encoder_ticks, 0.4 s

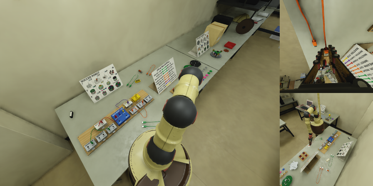R joints 72 26 60 91 -7 -35 17, 227 -532 76, 26 -56 -79, 96 20 17, 15. Torso joints 359. Base. Camera 28 132 1083, 44 -42 -80, -69 -72 0
2864,2345,2726,3079,1967,1655,2243,15,359,0,0,2048

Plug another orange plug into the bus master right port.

2862,2252,2641,3134,1860,1854,2173,0,359,0,0,2048
